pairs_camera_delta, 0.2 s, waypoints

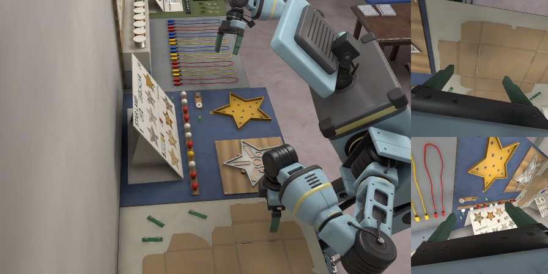R 85 -353 1936, -23 97 9, 59 21 -78, 110. L 189 214 1362, -2 74 67, 0 67 -74, 110. Base. Camera 1222, 1 -74 -67

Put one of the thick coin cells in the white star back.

R: position x=-24 y=+22 z=+10 rotation rx=+1.4 ry=-7.4 rz=-2.2 | L: position x=+0 y=+1 z=+0 rotation rx=+0.0 ry=+0.0 rz=-0.1
